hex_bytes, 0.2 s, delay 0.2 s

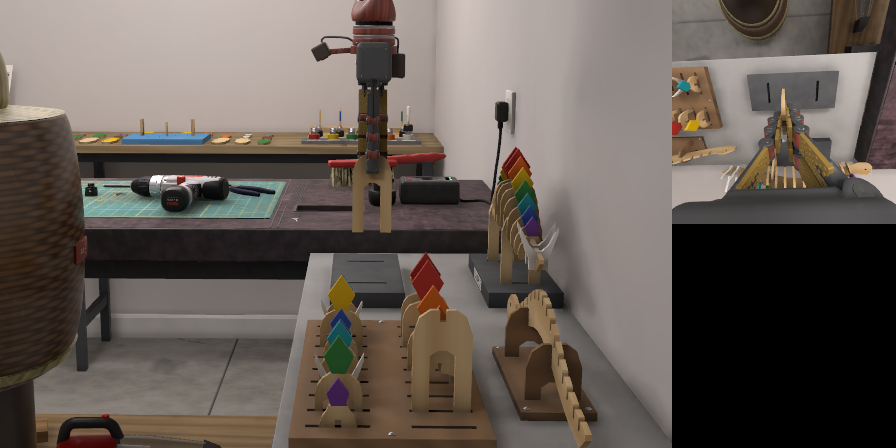R 56 196 1512, 0 100 -1, 2 1 100, 5. Camera 382, 0 19 98, 100 0 0

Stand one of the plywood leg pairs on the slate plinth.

82C9AF8FE800800800FFF
